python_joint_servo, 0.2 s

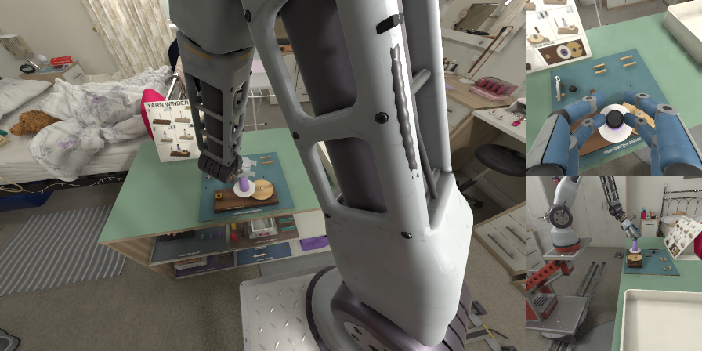R joints -36 29 135 72 -34 67, 706 173 980, 63 -20 -75, -30 -95 0, 22, tips 18 -19 146, 18 19 146, -18 20 147, -18 -20 146. Torso joints 488. Base. Head -10 49. Camera 248 176 1456, 65 -11 -75, -17 -98 0
arm.servo_j([-0.627, 0.502, 2.365, 1.254, -0.589, 1.173])
arm.gripper.move(0.022)
arm.move_thumb(0.018, -0.019, 0.146)
arm.move_index(0.018, 0.019, 0.146)
arm.move_middle(-0.018, 0.020, 0.147)
arm.move_ring(-0.018, -0.020, 0.146)
torso.move(0.488)
base.move(0.000, 0.000, 0.000)
head.move(-0.176, 0.855)

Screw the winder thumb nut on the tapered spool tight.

arm.servo_j([-0.659, 0.524, 2.308, 1.487, -0.635, 1.099])
arm.gripper.move(0.016)
arm.move_thumb(0.018, -0.015, 0.146)
arm.move_index(0.018, 0.016, 0.146)
arm.move_middle(-0.018, 0.020, 0.146)
arm.move_ring(-0.018, -0.019, 0.146)
base.move(0.000, 0.000, -0.001)
head.move(-0.176, 0.857)
